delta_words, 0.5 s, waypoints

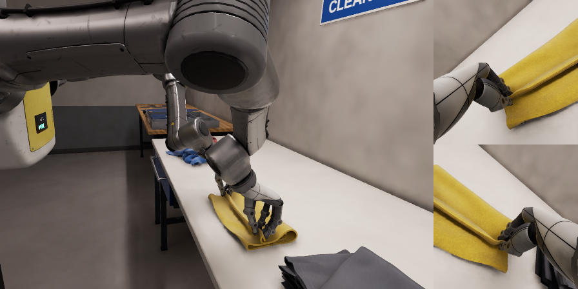R 123 371 602, 0 100 1, 94 0 33, 1, tips 17 40 135, 27 56 136, 7 57 136, -11 54 132. L 45 371 823, 0 100 0, -94 0 -33, 2, tips 17 -40 135, 25 -56 136, 7 -59 137, -11 -55 132. Base. Camera 1227, 1 24 97, 100 -3 0

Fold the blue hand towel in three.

R right 0 open 35t497485500i497522499m499520499r500522500 L right 0 tipaway 0 open 34t497516500i500479499m499483499r500478500 B500500500
